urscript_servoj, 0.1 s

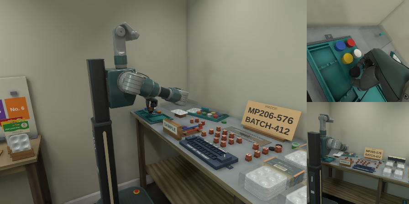R joints 68 -3 -94 112 -148 92 -98, 339 236 41, 0 0 -100, 86 50 0, 22, tips 15 21 124, 15 72 126, 7 44 67, -10 40 59, -22 40 54. Torso joints 636. Base. Camera -270 -1091 488, 42 87 -25, 90 -44 -4
servoj([1.1918, -0.0607, -1.6377, 1.9598, -2.5831, 1.6085, -1.7033])
rq_move(197)
set_thumb([0.015, 0.021, 0.124])
set_index([0.015, 0.072, 0.126])
set_middle([0.007, 0.044, 0.067])
set_ring([-0.010, 0.040, 0.059])
set_little([-0.022, 0.040, 0.054])
set_torso([0.636])
set_base([0.000, 0.000, 0.0000])

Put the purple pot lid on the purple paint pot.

rq_move(191)
set_thumb([0.015, 0.020, 0.124])
set_index([0.015, 0.074, 0.126])
set_middle([0.007, 0.044, 0.072])
set_ring([-0.010, 0.039, 0.062])
set_little([-0.022, 0.040, 0.056])
set_base([0.000, 0.000, -0.0001])
